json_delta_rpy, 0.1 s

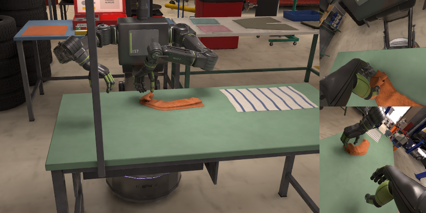R 559 -225 956, 1 0 -100, 3 100 0, 44, tips 15 17 124, 21 76 125, 4 76 125, -13 77 122, -27 79 109. L 365 -3 862, 17 15 -97, 73 65 22, 36, tips 15 -21 124, 21 -72 125, 4 -72 125, -12 -72 122, -28 -75 109. Base. Camera 1961 -155 1529, -90 12 -43, 13 99 1

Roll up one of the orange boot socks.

{"left": {"position": {"x": -1.4, "y": -2.6, "z": -2.9}, "rotation": {"roll": 0.1, "pitch": 0.0, "yaw": 1.5}, "grip": 0.37}}
